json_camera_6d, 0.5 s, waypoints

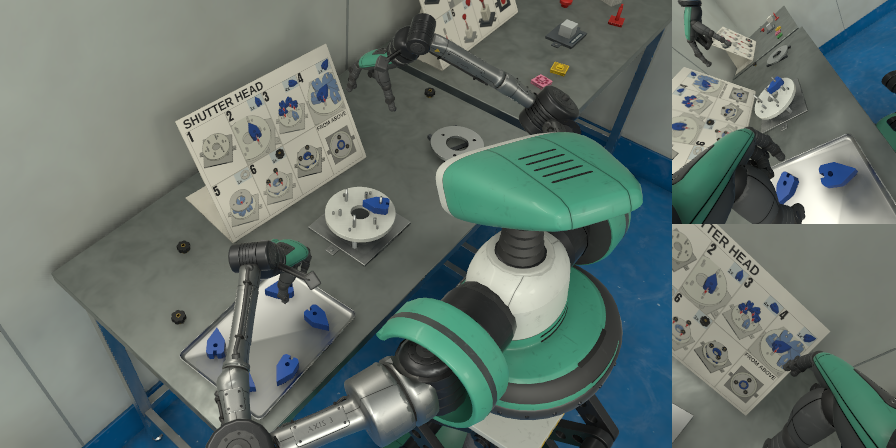R 81 -291 1492, 0 66 75, -76 -49 43, 96, tips 15 -12 123, 23 106 124, 6 106 125, -10 40 66, -21 39 60. L -81 117 1290, -2 66 75, -44 67 -59, 39, tips 14 -10 124, 15 -84 125, 6 -44 74, -10 -40 66, -21 -39 60. Base. Camera 1152, 0 -66 -75
{"right": {"position": [0.081, -0.291, 1.492], "rotation": [-0.655, 0.565, -0.501, -0.755, -0.491, 0.435], "gripper": 0.096, "thumb": [0.015, -0.012, 0.123], "index": [0.023, 0.106, 0.124], "middle": [0.006, 0.106, 0.125], "ring": [-0.010, 0.040, 0.066], "little": [-0.021, 0.039, 0.060]}, "left": {"position": [-0.081, 0.117, 1.290], "rotation": [0.896, 0.345, -0.280, -0.444, 0.672, -0.593], "gripper": 0.039, "thumb": [0.014, -0.010, 0.124], "index": [0.015, -0.084, 0.125], "middle": [0.006, -0.044, 0.074], "ring": [-0.010, -0.040, 0.066], "little": [-0.021, -0.039, 0.060]}, "base": [0.000, 0.000, 0.000]}

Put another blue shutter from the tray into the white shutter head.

{"right": {"position": [0.081, -0.290, 1.493], "rotation": [-0.656, 0.566, -0.500, -0.755, -0.490, 0.436], "gripper": 0.096, "thumb": [0.015, -0.012, 0.123], "index": [0.023, 0.106, 0.124], "middle": [0.006, 0.106, 0.125], "ring": [-0.010, 0.040, 0.066], "little": [-0.021, 0.039, 0.060]}, "left": {"position": [-0.186, 0.250, 1.220], "rotation": [0.812, 0.445, -0.377, -0.583, 0.602, -0.546], "gripper": 0.039, "thumb": [0.014, -0.010, 0.124], "index": [0.015, -0.084, 0.125], "middle": [0.006, -0.044, 0.074], "ring": [-0.010, -0.040, 0.066], "little": [-0.021, -0.039, 0.060]}, "base": [0.000, 0.000, 0.000]}
